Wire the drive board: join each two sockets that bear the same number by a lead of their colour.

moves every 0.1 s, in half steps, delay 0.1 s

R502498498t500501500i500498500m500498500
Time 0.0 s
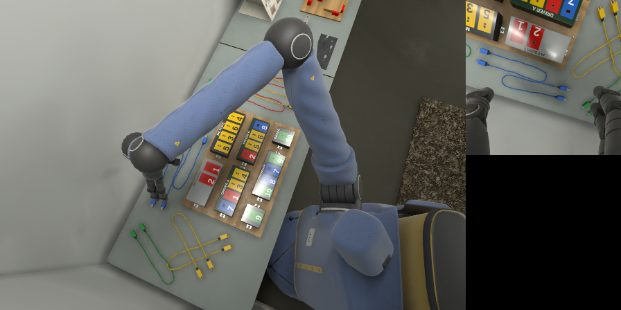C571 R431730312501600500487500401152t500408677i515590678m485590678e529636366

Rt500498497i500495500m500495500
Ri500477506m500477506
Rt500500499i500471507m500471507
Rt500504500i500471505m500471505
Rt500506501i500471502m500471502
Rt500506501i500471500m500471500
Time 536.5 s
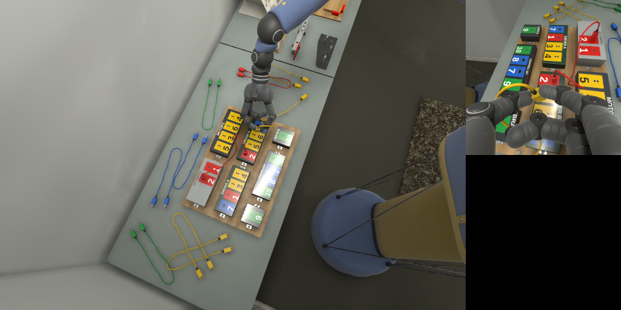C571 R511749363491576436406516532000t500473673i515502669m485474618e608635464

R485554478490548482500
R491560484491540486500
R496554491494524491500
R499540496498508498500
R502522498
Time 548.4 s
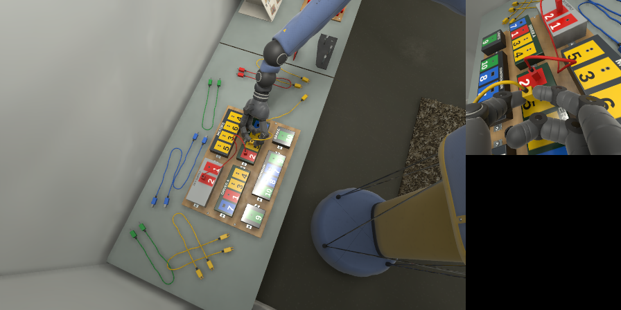C571 R506769359477572435430534562000t500462673i515494663m485474618e608649461

hold
hold
R494502501496490501500
R487508507494482499500
R485510507494484499500
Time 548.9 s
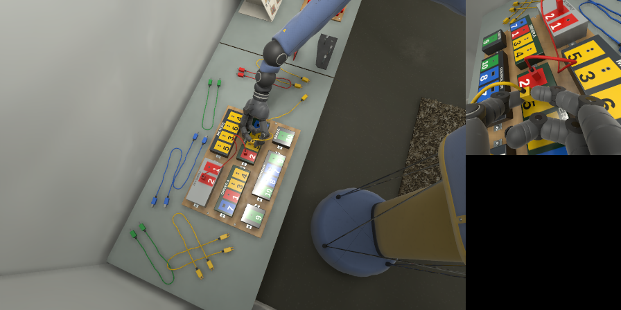C571 R506770359479572434428534560001t500460672i515492661m485474618e607649461

R489506504496490499500e473502487
R496502501
hold
hold
hold
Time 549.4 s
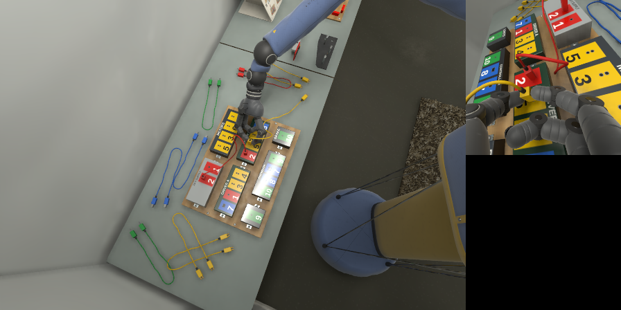C571 R503772360485569430424537553001t500460672i515492661m485474618e602649458

R502502498500496498500
R499506496497492496500
R499506494
R501504494
R505502495
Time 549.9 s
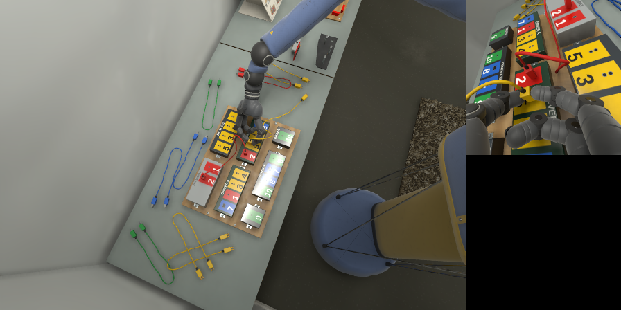C571 R503773360489569428422539549001t500460672i515492661m485474618e599650457

hold
R504502497
R504504497
hold
hold
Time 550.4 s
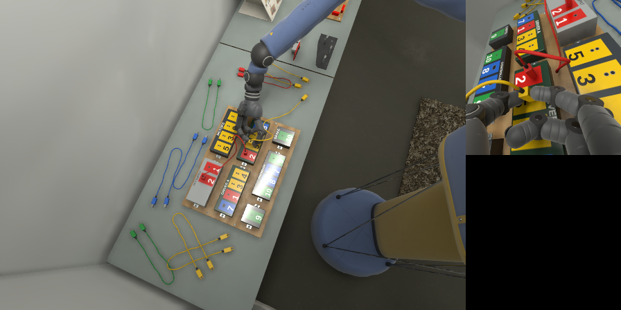C571 R503774359489569428422539549001t500459672i515491659m485474618e599651456

hold
R502498498
hold
hold
hold
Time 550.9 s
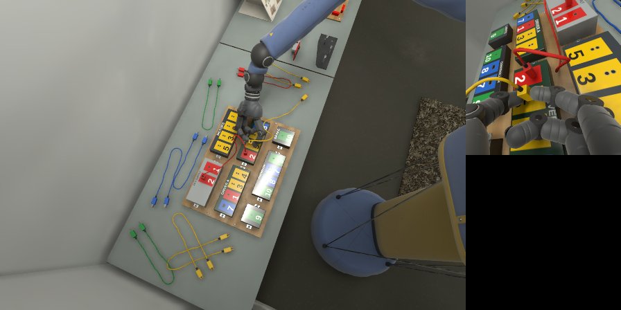C571 R503774359489569428422539549001t500459672i515491659m485474618e599651456

hold
hold
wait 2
R502484498
R502468502502500502500
R500452512506496509500
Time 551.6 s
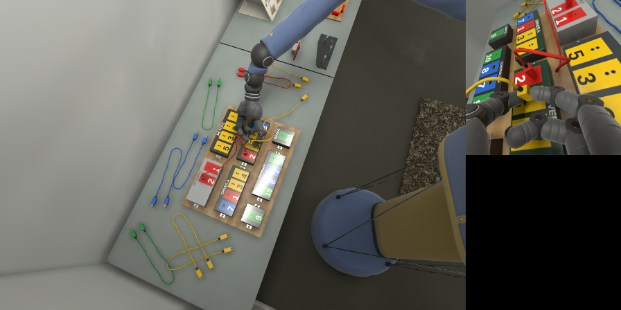C571 R503774359489569428422539550001t500459672i515491660m485474618e599651456

R499446523511490516500
R498452531517484523500
R497464535522482528500e513460516
R497476537522480530500
R497482537524478530500
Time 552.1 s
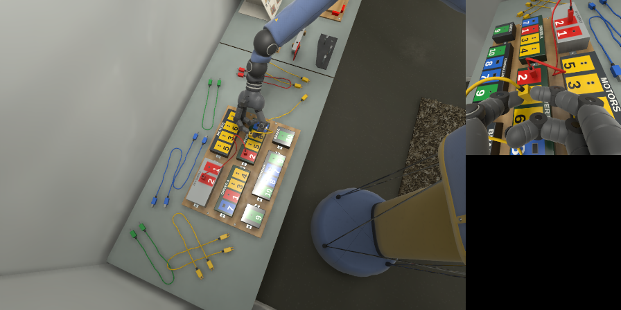C571 R502763366484574435413520545001t500459672i515491660m485474618e604642461

R499488535524478528500
R497486535524480528500
R499492533526480525500
R498492531526478527500
R500494529528478525500
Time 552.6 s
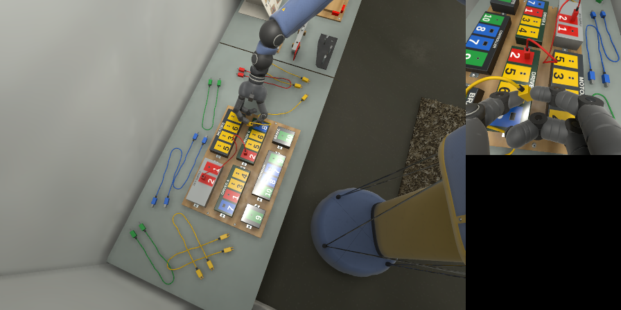C571 R501760376475581447405489528001t500459672i515491660m485474618e609636465

R500496531527478523500
R499496527527478523500
R498496529527478523500
R500496529529478523500
R500498529531478520500e507488505
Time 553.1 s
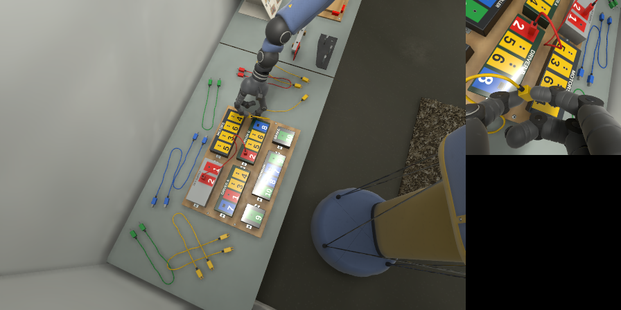C571 R499760385465585461407464503001t500459672i515491660m485474618e613633467

R500498529531478520500
R497496527531478520500
R499498527530476518500
R499498527530476516500
R500500529532478516500
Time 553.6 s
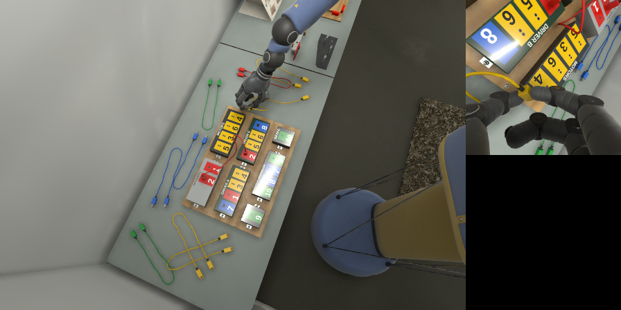C571 R498760393456586475418450472001t500459672i515491660m485474618e615631468

R500502531534478516500
R500502529534478516500
R498502529533478514500
R498504531533478514500e500496500
R498506531533478512500e500498500
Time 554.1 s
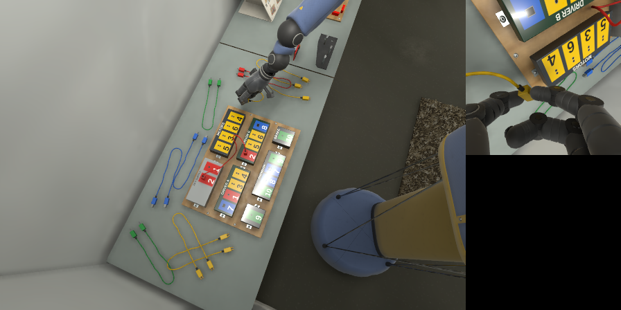C571 R497762402448585490434452442001t500459672i515491660m485474618e617631469

R498508531535480511500
R501514533537480511500
R499516535537480511500
R499522535537480509500
R500534531536480507500
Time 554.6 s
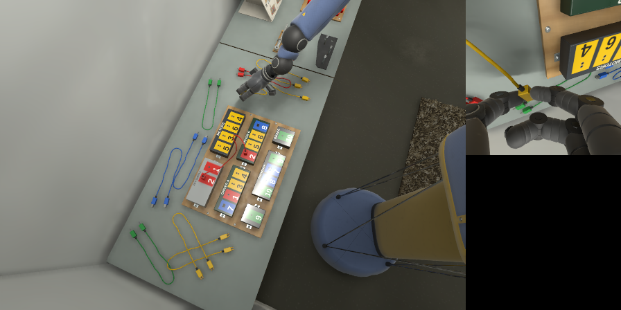C571 R496765411440580504452468418001t500459672i515491660m485474618e618632469

R499542525534482507500
R501544514522488506500e477522488
R501538506511494502500
R502520500
hold
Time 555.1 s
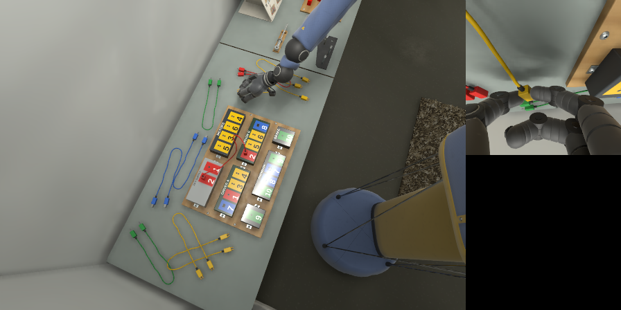C571 R495775417435575513465486407001t500459672i515491660m485474618e614637466

hold
hold
hold
hold
hold
R502504498498498500500
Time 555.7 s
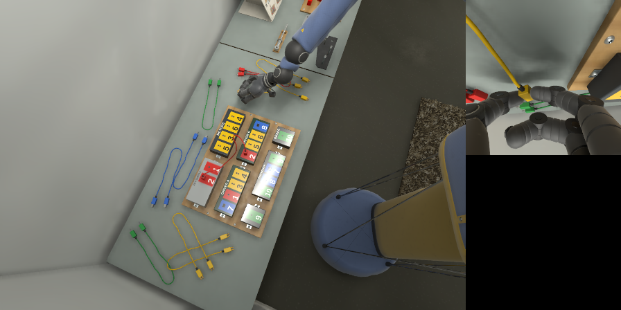C571 R495777417435575513465486407001t500459672i515491660m485474618e613637466

R502510498498494500500
R502514500498490500500
R502514500498490500500
R504514499498492498500
R504512497498492498500
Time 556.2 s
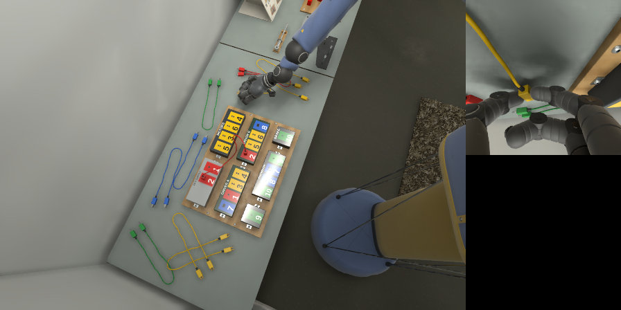C571 R495780417434575508471485406001t500459672i515491660m485474618e613638466

R504506497498494500500
hold
Rt500502499i500492493
Rt500500499i500491491
Rt500498499i500489490
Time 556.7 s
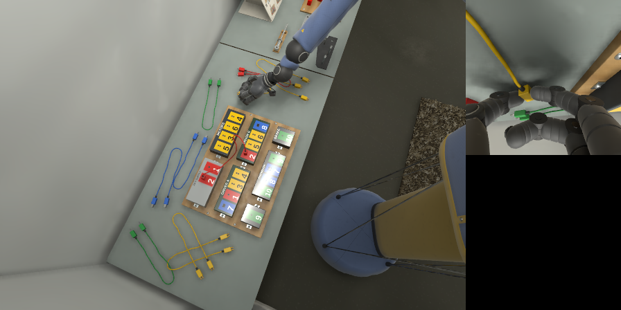C571 R495782417434575505474484405001t500459671i515491660m485474618e614639466

Rt500488502i500517512
Rt500478504i500522513
Rt500470504i500522513
R502502502t500466502i500523510
Rt500463498i500512507
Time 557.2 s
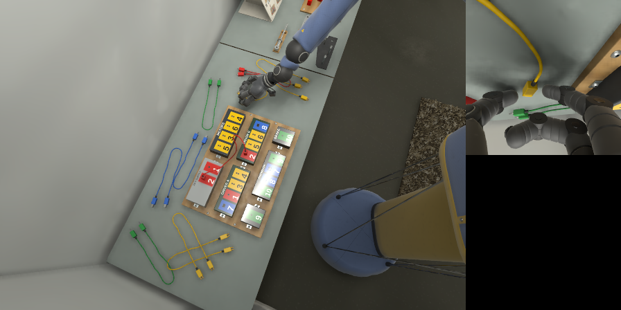C571 R495780417434575506474484405024t500445674i515509670m485474618e614638466

Rt500468496i500507506
Rt500481497
Rt500502499
Rt500507500i500499500
hold
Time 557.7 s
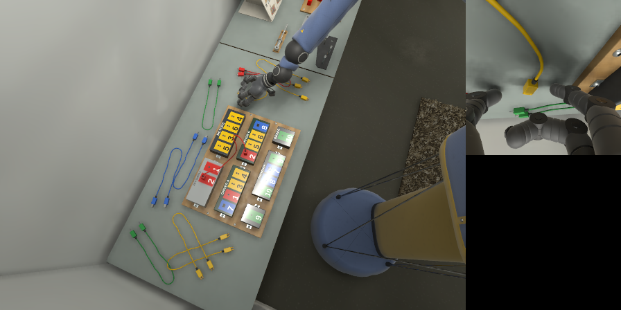C571 R495780417434575507474487404050t500424672i515519678m485474618e613638466

Ri500498500
Rt500503500i500496499
Ri500495499
R505502495492504500500t500502500i500493499
R507488496487510498500i500493499
R505478497482520500500t500502500
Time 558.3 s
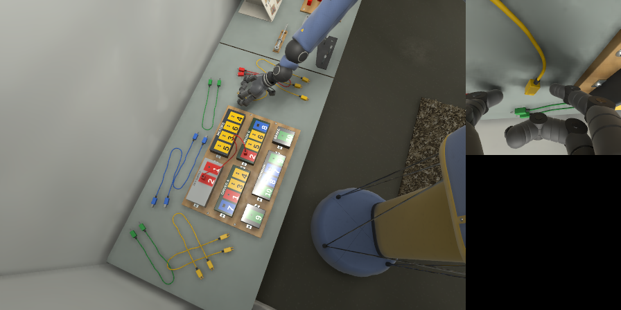C571 R495780418434575507474486405047t500426671i515517677m485474618e614638466

R506474499476534501500i500502500
R506476499473542499500i500505501e496496499
R506478499473546499500
R506480499476546501500
R511484502476546501500
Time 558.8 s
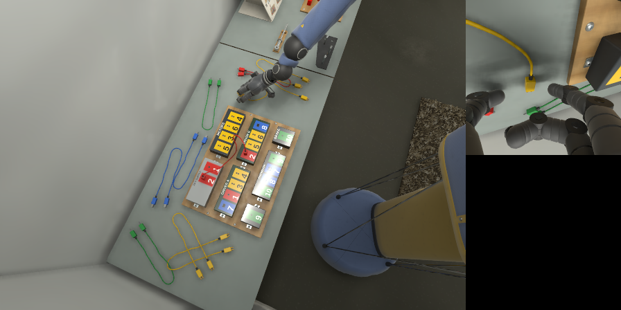C571 R496776418438577511447469421045t500428671i515517677m485474618e615637467

R515490505478542502500
R520498506482534502500
R519502502490522502500
R512500500496510501500
hold
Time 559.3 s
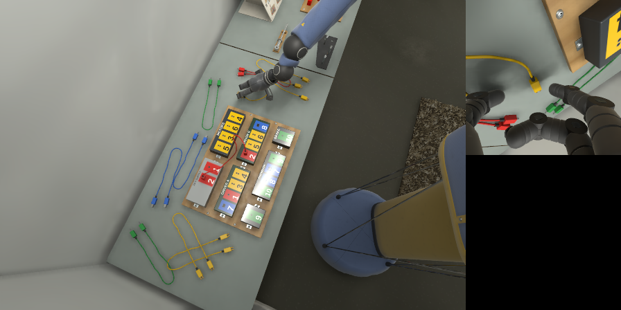C571 R500775420442579517426457449045t500428671i515518678m485474618e617638467

R500496498
hold
hold
Rt500507500
Rt500523503
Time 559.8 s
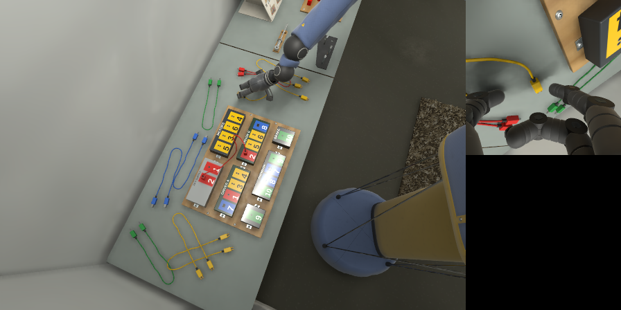C571 R500775419442579518425456450045t500428671i515518678m485474618e617638467

hold
Rt500523502
Rt500523500
Rt500521499
Rt500516498
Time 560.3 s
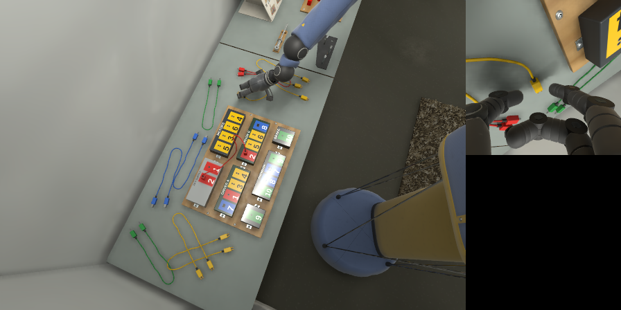C571 R500775419442579518425456450013t500461674i515518678m485474618e617638467

Rt500509497
Rt500506497
Rt500505497
Rt500505497
hold
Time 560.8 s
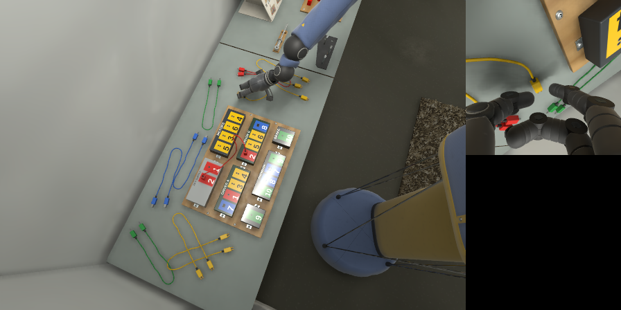C571 R500775419442579518425456450000t500475670i515518678m485474618e617638467

R502500498t500500499
R496512503506496499500t500500499
R493522506509492496500
R493524506507492496500t500501499e475510489
R495518505504498499500t500501499
R498512500t500501499
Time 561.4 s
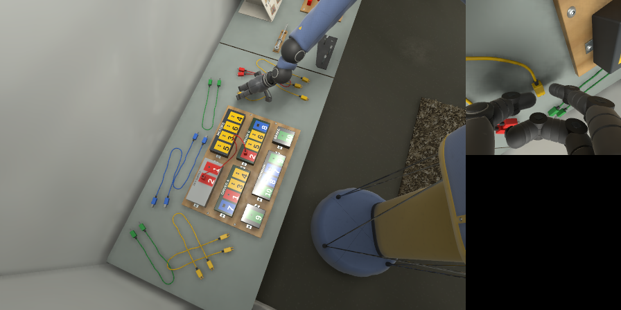C571 R498779421442580519427460445000t500478668i515518678m485474618e614640466

R501508496t500501499
R501502494t500501499
R499500494
hold
Rt500501500
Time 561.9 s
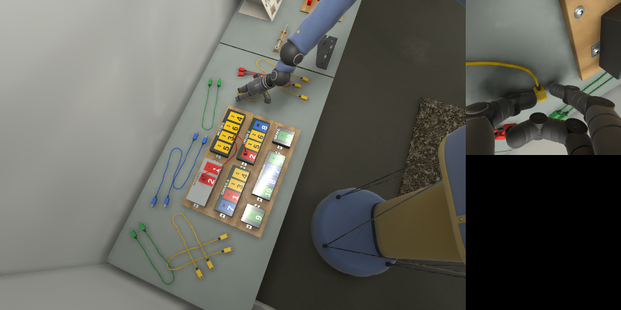C571 R498782420442579519427460445000t500479666i515518678m485474618e612641465

hold
hold
hold
R500494498500502500500
R499492496500506500500
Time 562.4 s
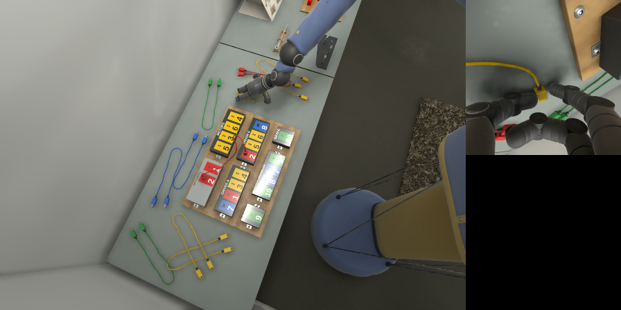C571 R497782420442579519427460445000t500480666i515518678m485474618e612641465

hold
hold
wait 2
Ri500497500
Ri500495498
hold
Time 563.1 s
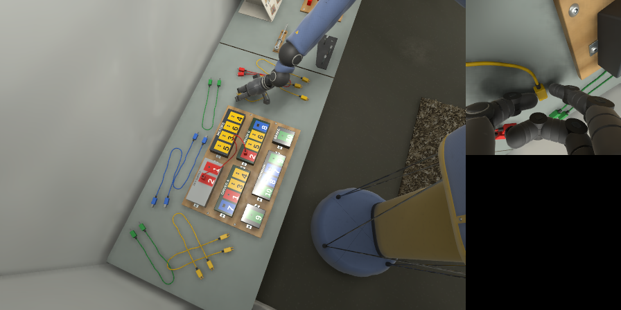C571 R497781420443579521425460447000t500480666i515517678m485474618e611641464

Ri500495498
Ri500495498
hold
Ri500496498
Rt500499499i500496498
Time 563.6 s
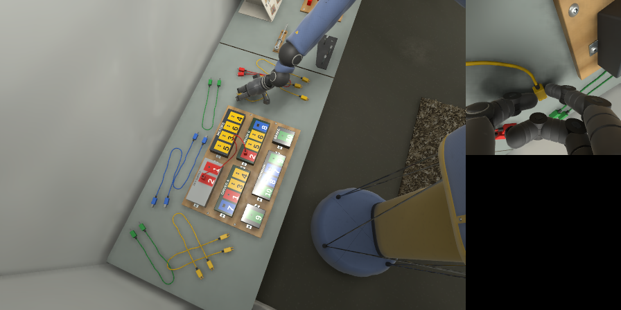C571 R497781420443579521425460447000t500480666i515511675m485474618e611641464

Ri500496498
Rt500498499
Rt500500499
Rt500502499
Rt500504499
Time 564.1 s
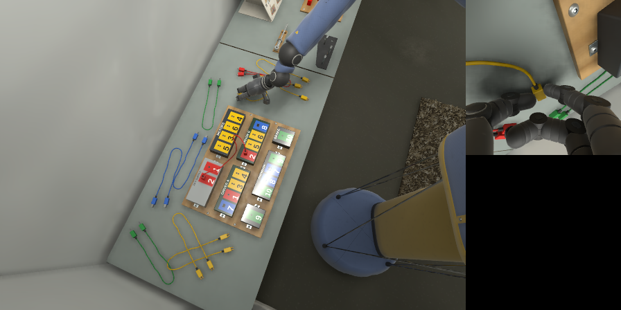C571 R497781420443579521425460447000t500478665i515509674m485474618e611641464

R502500498
R502504498
R502506498t500501500
R502506498t500502500
hold
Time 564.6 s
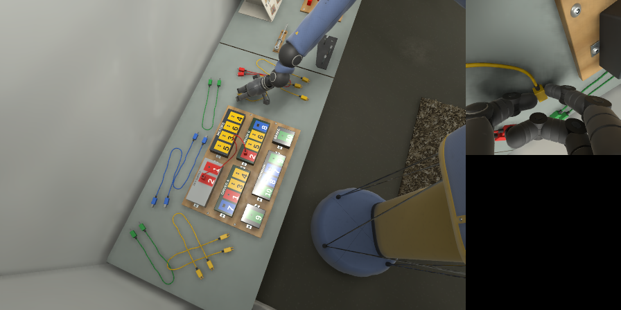C571 R497782420443579521425460447000t500480665i515510674m485474618e611642464

Rt500503500i500498499
hold
R502504498t500503499
Rt500503499i500497500
Rt500501501
hold
R501502496t500501500
Rt500501499
R502500498t500501498
Rt500501497
hold
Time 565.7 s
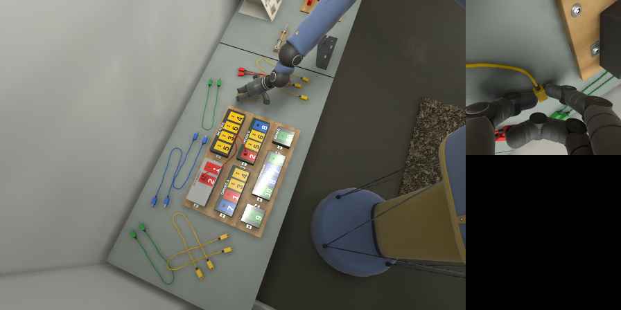C571 R497782420443579521425460447000t500480666i515511674m485474618e611642464

Rt500501497
Rt500502498
Rt500503498
Rt500504499
Rt500505500
Rt500506501
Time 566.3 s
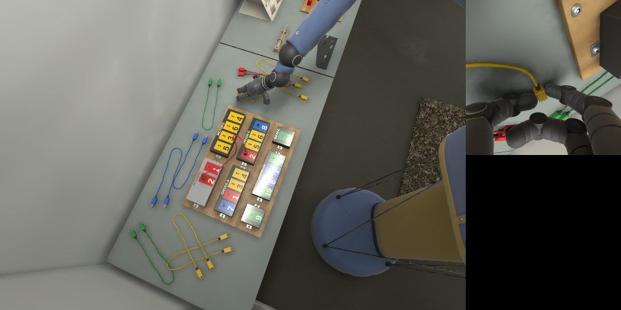C571 R497782420443579521425460447000t500480663i515511674m485474618e611642464

Rt500505502
Rt500504502
Rt500502502
Rt500499500
R500498498t500497499
R500494498t500494498
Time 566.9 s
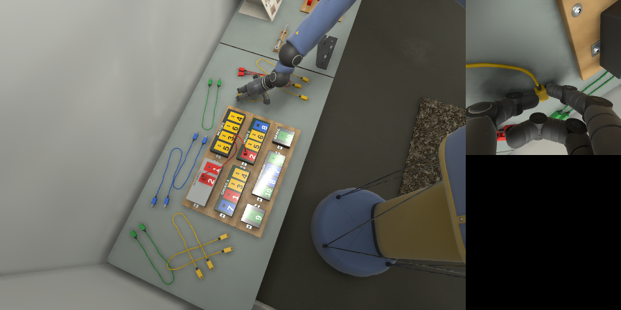C571 R497782420443579521425460447000t500482667i515512675m485474618e611642464

Rt500493498
hold
Rt500503502
Rt500504502
Rt500504502
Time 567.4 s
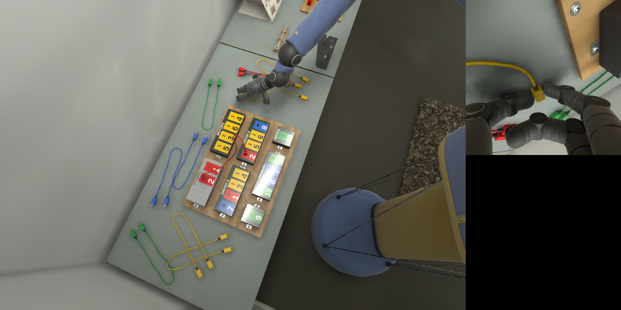C571 R497782420443579521425460447000t500476666i515509674m485474618e611642464

Rt500497501i500510505
Rt500496500i500512505
Rt500494498i500514505
Rt500497499i500504501
Rt500500498i500498499
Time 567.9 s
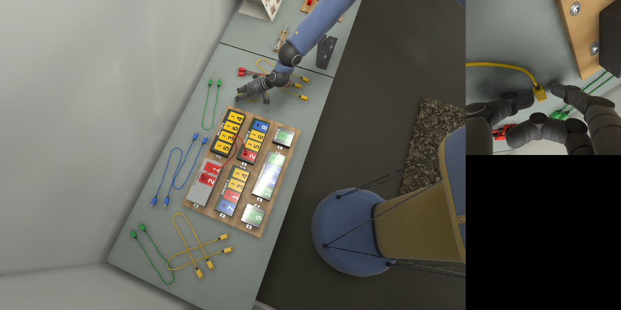C571 R497782420443579521425460447001t500474666i515522679m485474618e611641464

Rt500502500i500495499
Rt500504500i500496499
Rt500502502
Rt500500502
Rt500499502i500499500
Rt500499502
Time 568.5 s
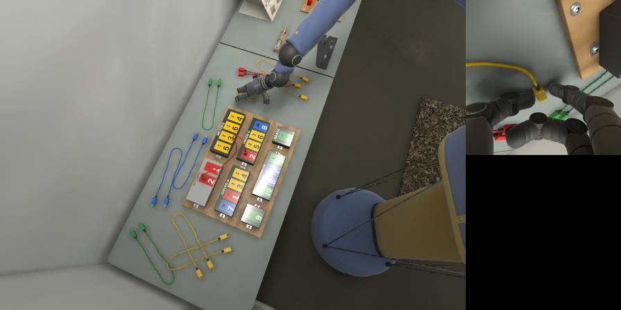C571 R497782420443579521425460447000t500476667i515517678m485474618e611642464

Rt500499500
Rt500500498
R502496498t500499497
R502492498t500500498
R502488498t500499501
Rt500500502
Rt500500502
Rt500500502
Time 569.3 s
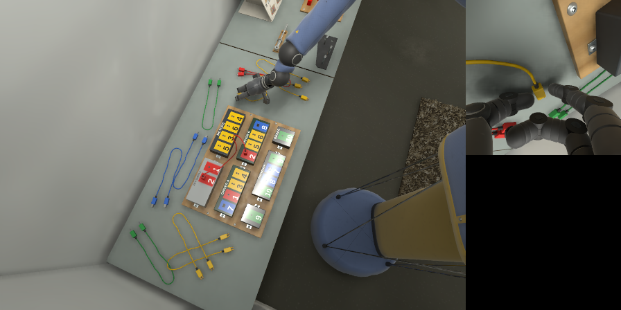C571 R497781420443579521425460447000t500475667i515517678m485474618e611641465

hold
hold
Rt500496501i500498500
hold
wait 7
R496500493513504491500
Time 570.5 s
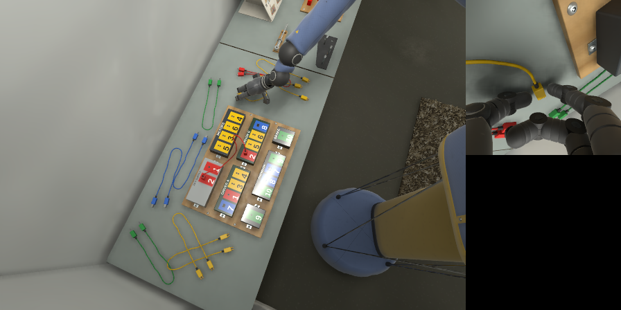C571 R497781420443579521425460447001t500471669i515515678m485474618e611641465

R491502487523510483500
R489502486520508486500
R496502493
R504504501
hold
